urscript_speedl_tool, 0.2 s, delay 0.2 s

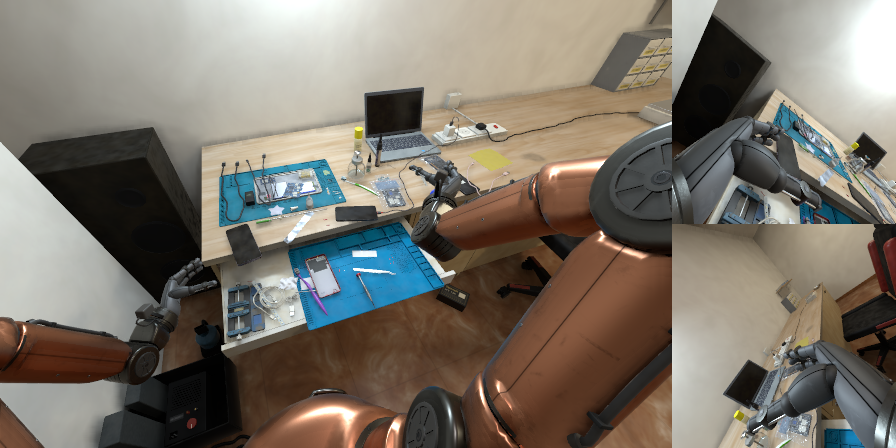R 221 354 526, -32 -2 95, 94 13 32, 81, tips 13 -10 103, 18 89 104, 3 90 105, -11 90 102. L -321 552 369, 73 5 68, 68 -14 -72, 81, tips 13 10 103, 18 -89 104, 3 -89 105, -11 -90 102. Camera 1427, 0 72 70, 100 0 0

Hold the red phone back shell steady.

speedl(in_tool([0.000, 0.000, 0.000, 0.00, 0.00, 0.00]), a=5) # right
rq_move(30) # right
set_thumb([0.000, 0.000, 0.000]) # right
set_index([-0.018, 0.000, 0.000]) # right
set_middle([0.003, -0.174, -0.075]) # right
set_ring([0.003, -0.166, -0.045]) # right
speedl(in_tool([0.000, 0.000, 0.000, 0.00, 0.00, 0.00]), a=5) # left
rq_move(0) # left
set_thumb([0.000, 0.000, 0.000]) # left
set_index([0.000, 0.000, 0.000]) # left
set_middle([0.000, 0.000, 0.000]) # left
set_ring([0.000, 0.000, 0.000]) # left
